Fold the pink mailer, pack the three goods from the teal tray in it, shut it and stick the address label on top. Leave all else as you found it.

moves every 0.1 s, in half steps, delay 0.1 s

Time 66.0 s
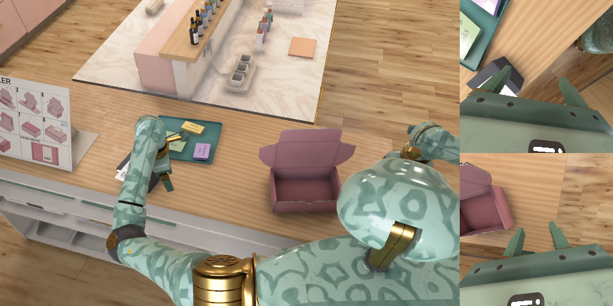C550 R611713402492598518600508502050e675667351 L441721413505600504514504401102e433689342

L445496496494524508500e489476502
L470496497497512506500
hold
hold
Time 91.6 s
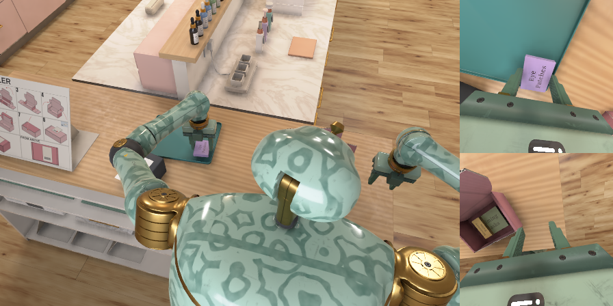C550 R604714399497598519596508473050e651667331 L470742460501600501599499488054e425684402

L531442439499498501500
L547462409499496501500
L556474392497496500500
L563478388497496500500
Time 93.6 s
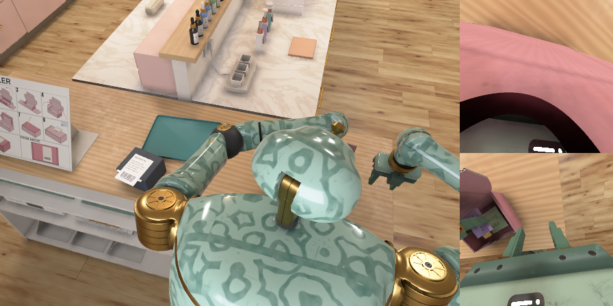C550 R605714399497598519596508473050e651667331 L566727416500600500600500501054e494676407

hold
hold
L499520499
L499540499500502500500
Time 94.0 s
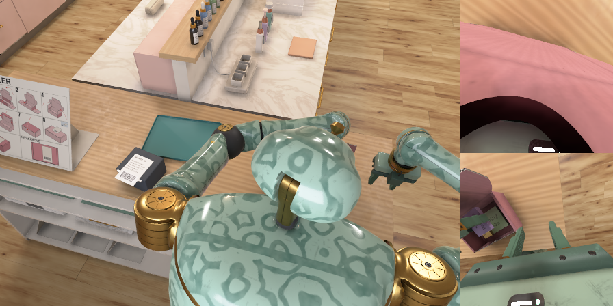C550 R604714399497598519596508473050e651667331 L566727416500600500600500501054e494676407

L499552499
L500558500
L500550500
L499536499
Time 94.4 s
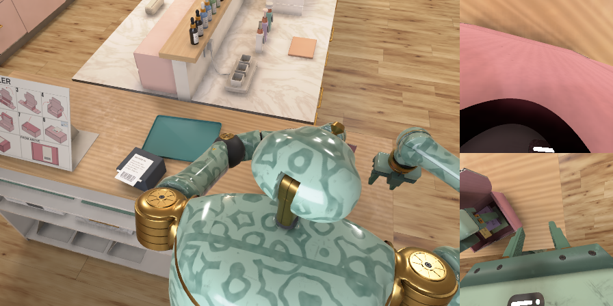C550 R604714399497598519596508473050e651667331 L566740416500600500600500501054e494683405

L499528499
L499522499
L499514499
hold
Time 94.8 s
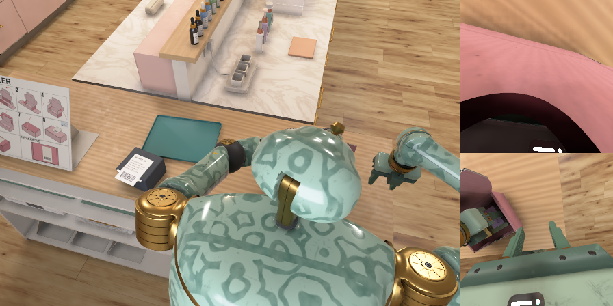C550 R604714399497598519596508473050e651667331 L566746416500600500600500501054e494687403

hold
L499500501500500500510
hold
hold
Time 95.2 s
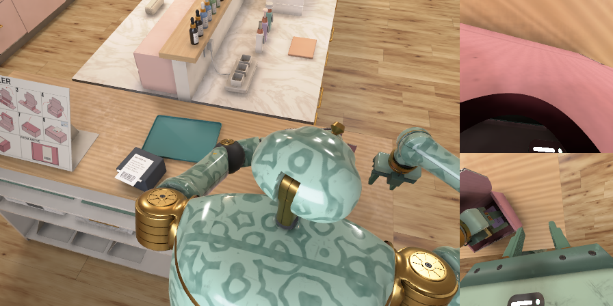C550 R604714399497598519596508473050e651667331 L566746416500600500600500500064e494687403

hold
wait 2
L500484500
L501460499
L499436499
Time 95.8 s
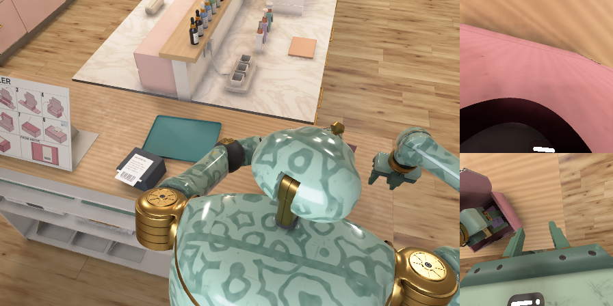C550 R604714399497598519596508473050e651667331 L566742416500600501600500501064e494685404

L499418499
L490408498501504499507
L475402499506512497500
L457400501510522496514e452450530
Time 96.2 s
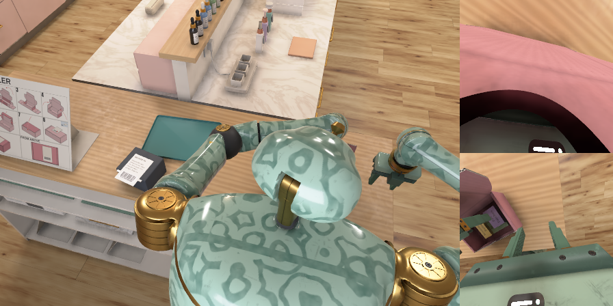C550 R605714399497598519596508473050e651667331 L564725416501600502600499498071e492677408

L442398501514530495500e435452529
R488492508504494499509 L428402504519534494515e418450529
R471478521509486498500 L418408507520538492500e405456524
R449462539514474495519 L407428517520538492500e397480515
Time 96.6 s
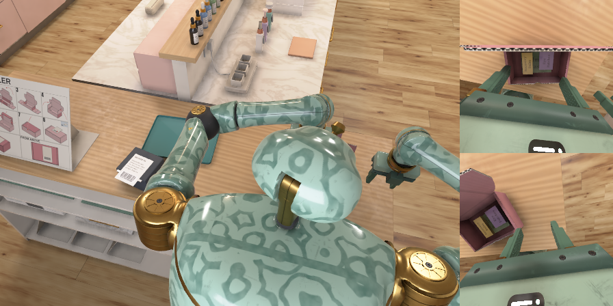C550 R602712401497597522597508478059e650667333 L548701417510598516595495471100e472664416

R427448556522464494500 L395454528519536494500e387506503
R413440565526458493517 L389476539519536494500e377530490
R412438567526456493500 L390490549519536494500e376548477
R424446556524462494507 L395498557519534494500e387556465
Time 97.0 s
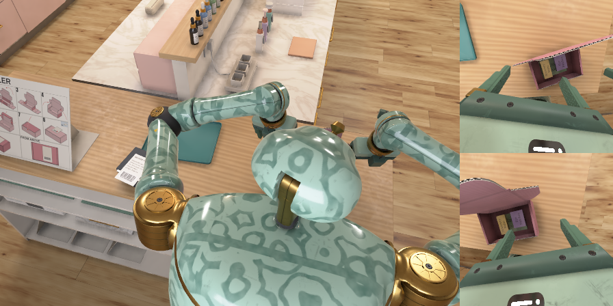C550 R584699415493593537599504510093e642666348 L525694426523594526583495445100e445670414

R443460541519474497500 L406498564519532494500e406554459
R465474524511484498500 L424498559516526496500e430542461
L446500544511518498500
L468500527507510499500
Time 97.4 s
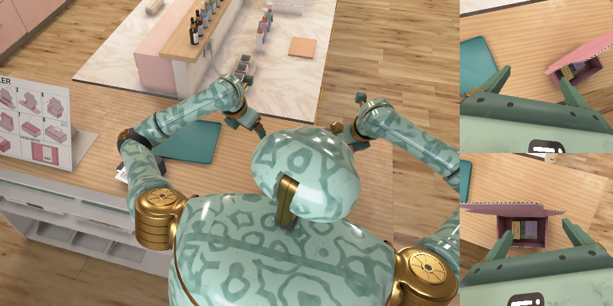C550 R575693421490589544597500524100e637665354 L509694437532590530571498430100e431678408

R501500499 L488500511
L497500503503500500500
hold
hold
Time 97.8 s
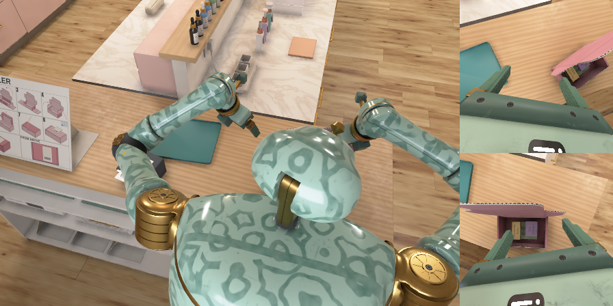C550 R575693421489589544597500523100e637665354 L507694440533589532569500428100e427680405

B499498502
B497491509
B494481518
B491472526
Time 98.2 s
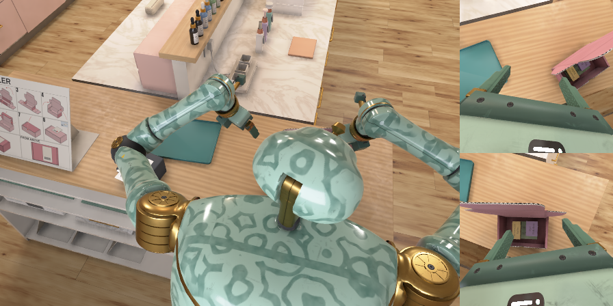C550 R575693420488589544596500526100e639665355 L506694437532589533571500430100e428680400

B489465533
B488459540
B487455543
R501500499 B486453543
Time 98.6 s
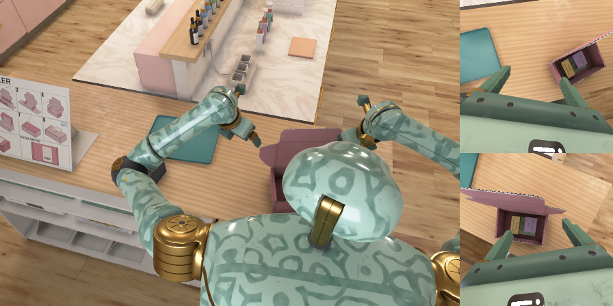C550 R577693417484589543593500536100e646665359 L506694427529589536578500437100e431680385

B486454543
B487459540
B489464534
B492472526
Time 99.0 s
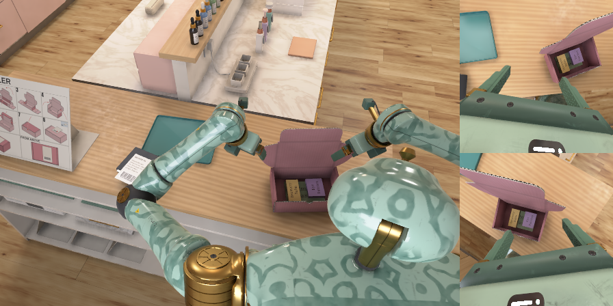C550 R580693413478589540588500548100e657665366 L508694413524589539586500448100e441680359

B494481518
B497491509
hold
hold
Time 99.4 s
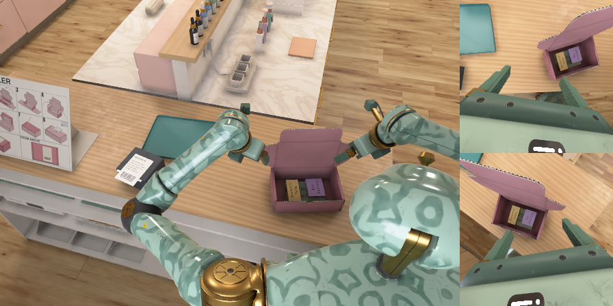C550 R581693412477589539586500551100e659665367 L509694410522589540587500451100e443680354

hold
hold
hold
hold
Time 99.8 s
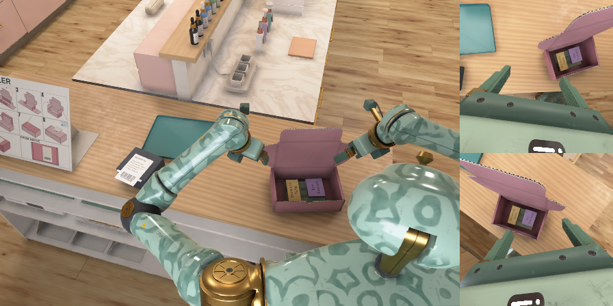C550 R580693413477589539586500551100e659665367 L509694410522589540587500451100e443680354

hold
hold
R502504514 L515502508
R503510533 L532506520
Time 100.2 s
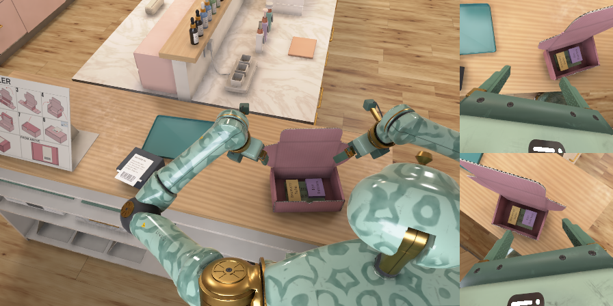C550 R580693413477589539586500551100e659665367 L509694411522589540587500451100e443680354

R503518548 L548510535
R503520554 L560512543
R504514545 L566514543
R503510533 L562512541
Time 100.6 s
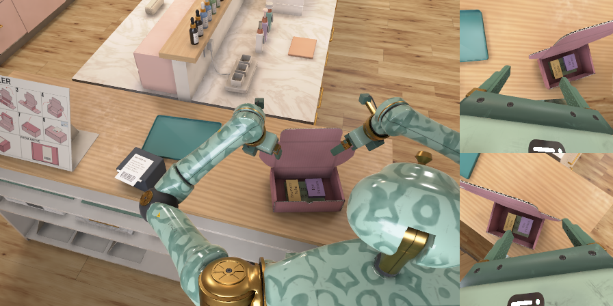C550 R581697424477589539586500551100e656668369 L521697419522589540587500451100e453682361

R502504517 L548508532e553512525
L532504520500500500500
L517502509
hold
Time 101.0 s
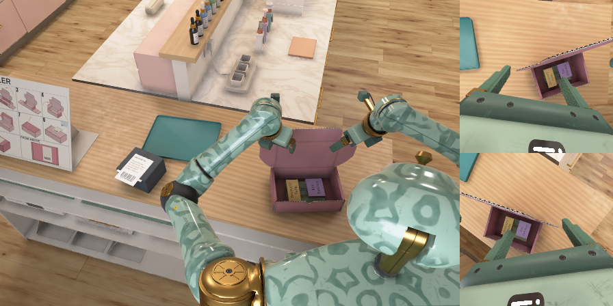C550 R581698427477589539586500551100e654670369 L530699425522589539587500451100e465683367

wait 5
R499498499
hold
hold
hold
R494522505500502500500 L508522506500502500500
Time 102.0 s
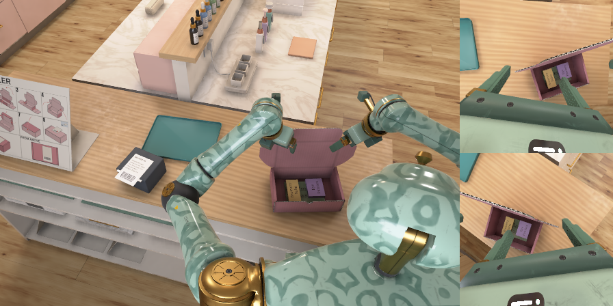C550 R581698427477589539586500551100e654670369 L530699425522589539587500451100e465683367

R487544512 L515546513
R485554519500502500500 L517554519
R488550519500502500493 L515550519501498499493
R495532507496508498500 L507534507499492501500
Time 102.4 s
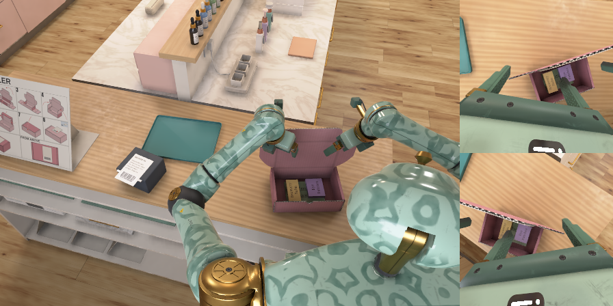C550 R579708430478589539587500550100e652674370 L533708428522589539587500451100e468688367

R502516493494516497490 L499516496494486503487
R506506489494524497500 L493506490494478503500
R508502490494528497488 L491504490494472503488
R507500493496532498500 L492502494496468501500
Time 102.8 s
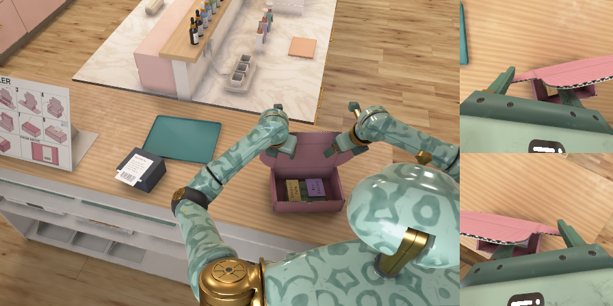C550 R579712430485591538593500537071e649675371 L533712428516591538593500462072e470690367

R507500493497534500487 L493500493499466501487e510496505
R509500492499534499500 L493500490499464501500
R505500490500534500487 L498500489500464500487
R501502486500534500500 L499500487500468500500
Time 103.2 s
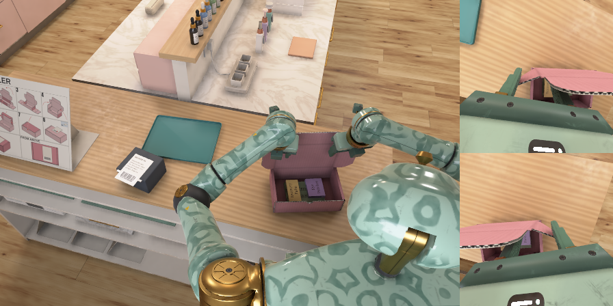C550 R581712428496592539600500509046e647672373 L531713426503592539600500491046e472688368

R495502480500530500485 L504502480500472500485
R490504474497520500500 L510504475499478499500
R485510468496512501489 L517510468496486498489
R482514468499504501500 L520514468497498500500
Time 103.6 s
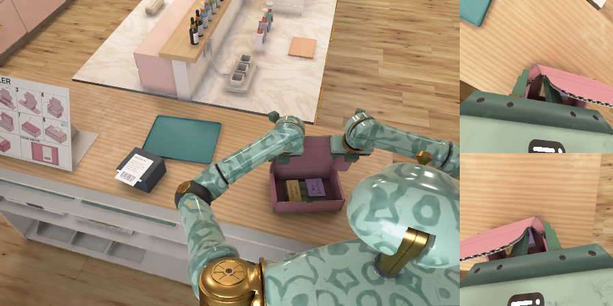C550 R579713423503592538600500492021e645670374 L533714421497592538600500508021e473686369

R483514469500496500479 L518514470500506500479
R493514477500494500500 L510514478500506500500
R501512486499494501500 L502510487500506500500
R499510490501496501500 L502510490501504499500
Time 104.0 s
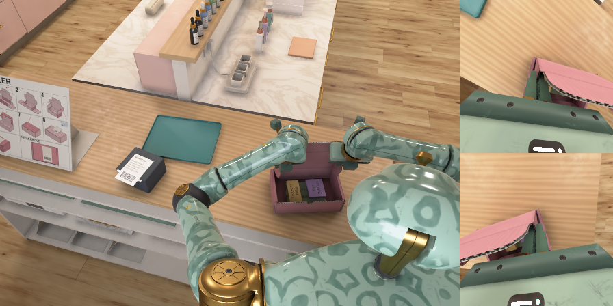C550 R579714419502591541600501493003e646671373 L533715417498591541600499507003e471688368

R498512489504498499500 L502512490506502500500
R496518484514498498500 L502518485515502502500
R497524479526498498500 L501524480525502501500
R498528477530498497500e509542483 L502528479530502500500
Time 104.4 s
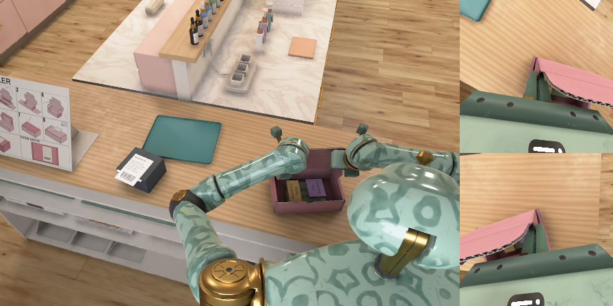C550 R579716417501586552600503494002e649673371 L533717415498586552600498506002e469691365

R497530479530498497500e506544483 L502530479531502501500
R497530481530498497500 L502532479531502501500
R497530481530500497500 L502532482530502500500
R496530484530500497500 L504532483528502501500
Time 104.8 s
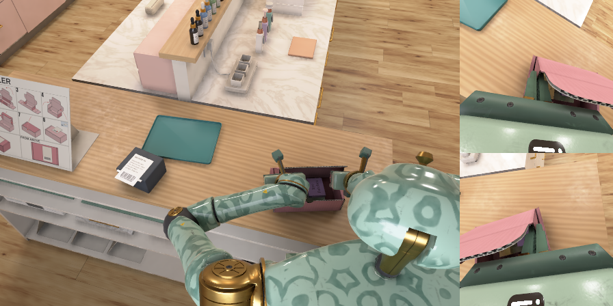C550 R579722412501565576600504495002e652685366 L533723411499565576600496505002e463701356

R496530487530500497500 L502534485528500501500
R498532489530500497500 L503534486531500501500
R496528490528500499500e489532488 L503532486528502501500
R496518493514500498500 L502522490514502501500
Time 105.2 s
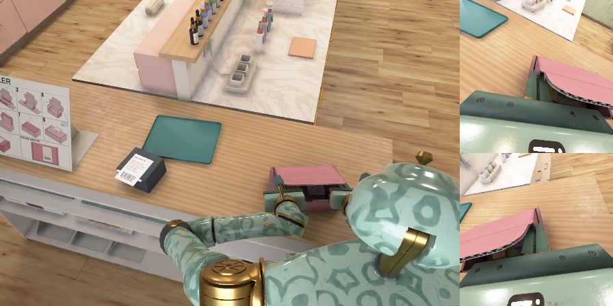C550 R579728410501546589600505497002e651692363 L533728409498545589600495504002e462705351

R497508497503500497500
hold
R497502500
L504506496496502501516
hold
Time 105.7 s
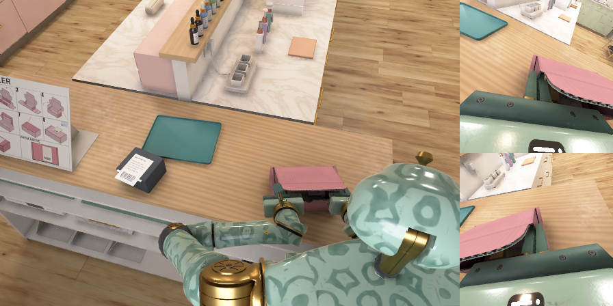C550 R579729409501541591600505497002e651694362 L533729408499540591600495504007e461707350

hold
hold
L500500497499500501504
L499494487
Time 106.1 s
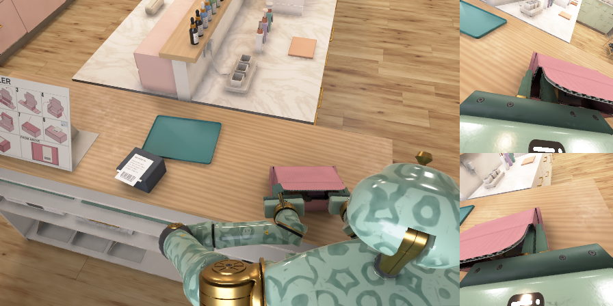C550 R579729409501541591600505497002e650694362 L534730407499542591600495503022e461707350

L498486474
L496482466
L489482464496500498500e487504485
L464488476487504495500e454476488
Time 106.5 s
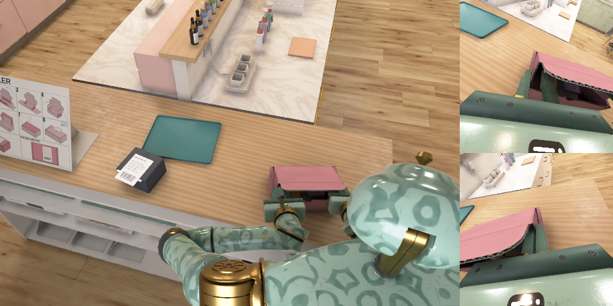C550 R579729409501541591600505497002e650694362 L533727401499543590600495503022e461709348

L442492493479508492500e423450486
L436492504476508489500e417434486
L447490510476508489505
L467488514474510489500
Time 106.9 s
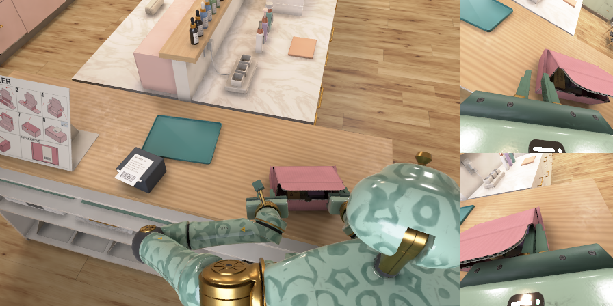C550 R579729409501541591600504497002e650694362 L520725401509557581599488498024e443696344

L486490518469510487510
L497488527461514484500
L504482534453516481505
L512478537451518479500
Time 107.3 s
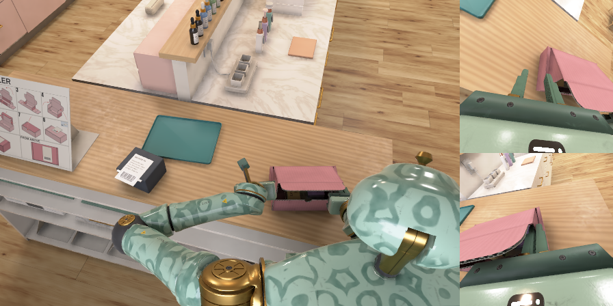C550 R579729409501541591600504497002e650694362 L518723405521574564597477494039e439687345

L517480536454516479504
L520484528464514481500
L526492522471512486511
L543502526469510487500
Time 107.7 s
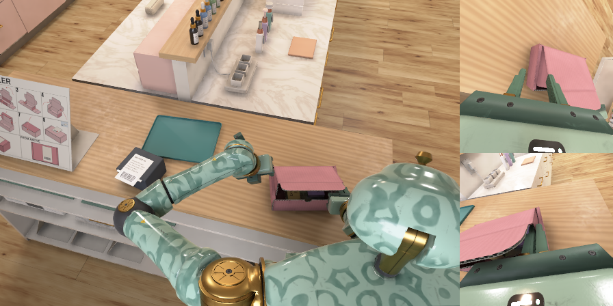C550 R579729409501541591600504497002e650694362 L523719413540586533592461492054e442678353

L561510528468512486507
L560512524472510487500
L547510516479508489500
L525504507489504494500
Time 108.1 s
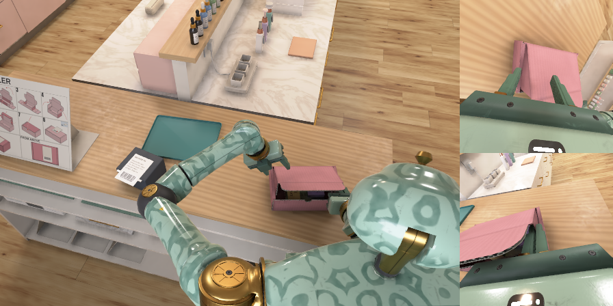C550 R579729409501541591600504497002e650695362 L535722418550586511587451495061e455680363

L507500502
hold
hold
L502518511500502500500
L506536522500504500500
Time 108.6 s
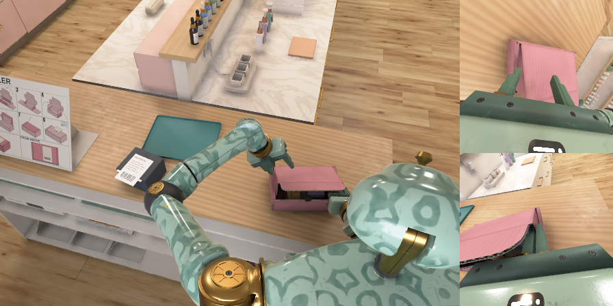C550 R579729409501541591600504497002e650694362 L536722418550586509586450495061e456680364

L508538517
L508534509501500501500
L506532503
R500504500497500500516 L501530499
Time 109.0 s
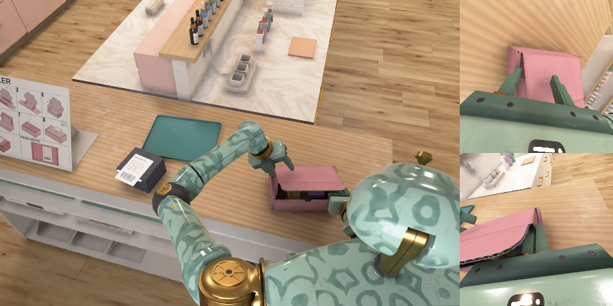C550 R579729409501541591600504497002e650695362 L538729422550586508586450493061e460684365

L499530499
hold
hold
R500498500500500500504
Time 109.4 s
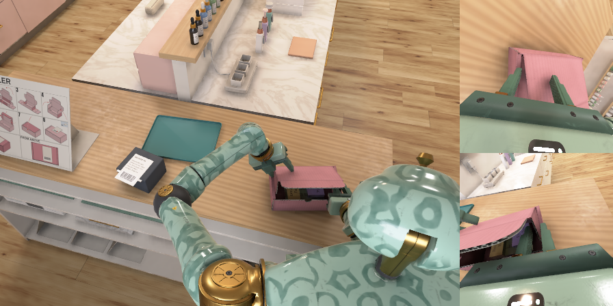C550 R579729409501542591600504497018e650694362 L538730422550586509587451493058e460684365

R499492490
R501488477
R506484468497500500500
R513482467493500501500e516504488
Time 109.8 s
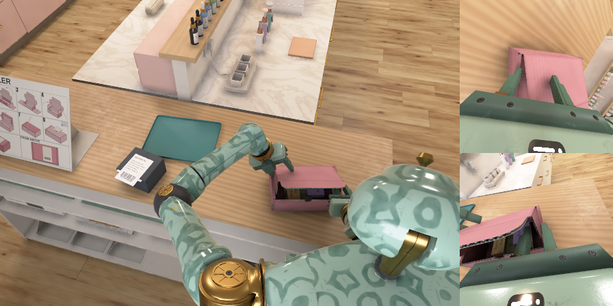C550 R579727405501542591600504497022e651697360 L538730422550586509587451493058e460684365

R534488478483498505500e542476489
R553492490471498507497e567450485
R547490492470498508500e562448485
R529488490468498510481e544452489
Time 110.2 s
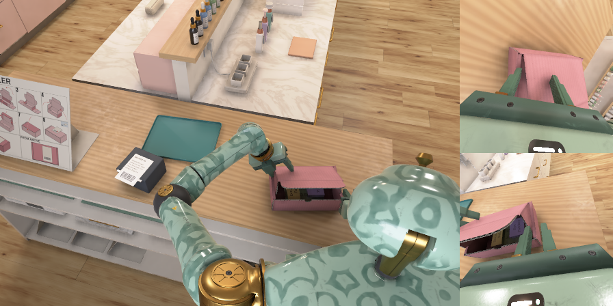C550 R586725400498553585600507497019e660691358 L538730422550586509587451493058e460684365

R512486486461498511500e528454499
R499484482454498512500e521452505
R488480475447496513500e511448512
R482476471443496514500
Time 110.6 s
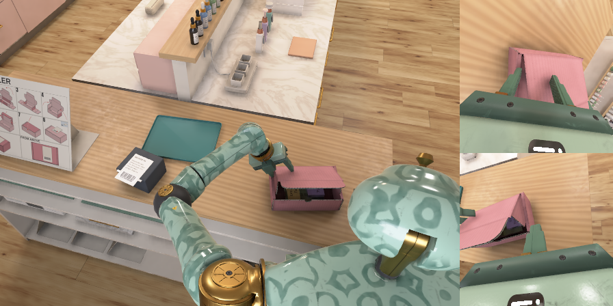C550 R590722396491575566599515496000e667681357 L538730422550586509587451493058e460684365

R475474469441496516500
R472474472443496517500
R471478477448496515500
R470482484455496513500
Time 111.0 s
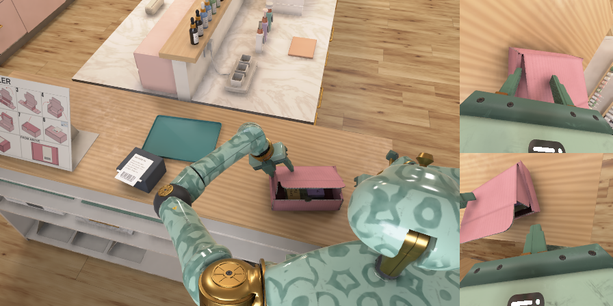C550 R585716389479593529597524491000e668671360 L538730422550586509587451493058e460684365

R452484489457498512500
R435486491454498512500
R421488496453496513500
R414492500453496513500
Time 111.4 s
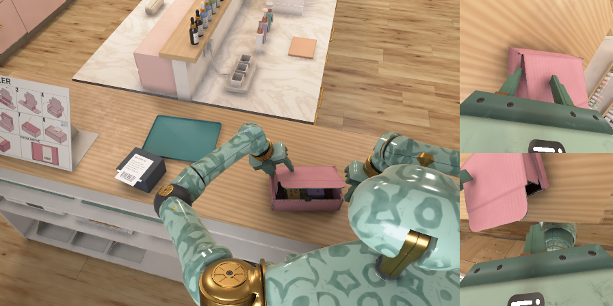C550 R575712385470595496594529483000e660669366 L538730422550586509587451493058e460684365

R412494501453496513500
R411494503454496515500e415526531
R412494504454498515500e411530524
R415494504454498515500
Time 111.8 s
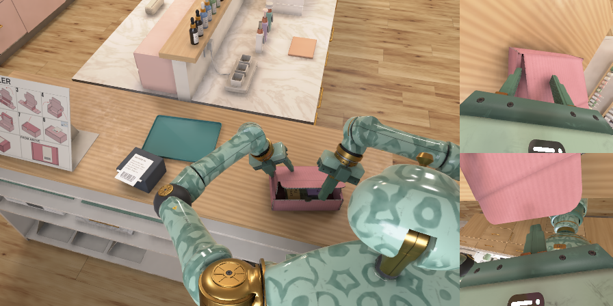C550 R553710385460581458591531474000e637673376 L538730422550586509587451493058e460684365

R429494502463498512500
R448496502473498509500
R471498504486500505500
hold
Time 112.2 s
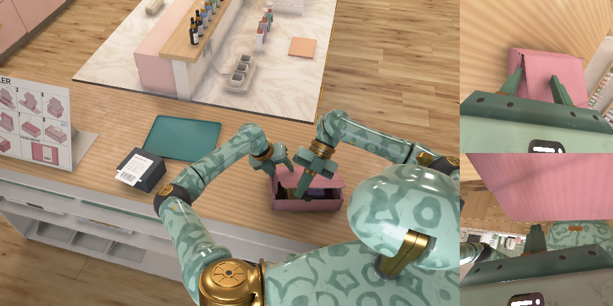C550 R540708385455565439590531468000e624676378 L538730422550586509587451494058e460684365

R500502503
R500502503500500500500
R500502503
hold
R501508510 L501530499
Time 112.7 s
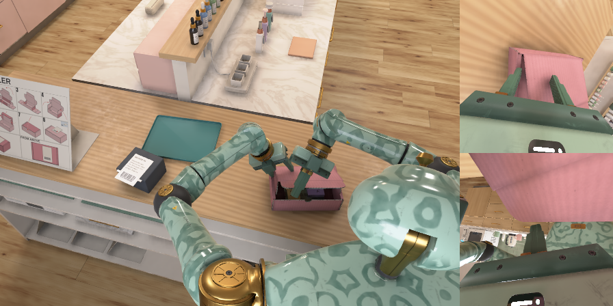C550 R539708385455564438589531467000e623676378 L538730422550586509587451493058e460684365

R501516518499500499500 L501532499
R499528514
R500536503
R500540497503500500500
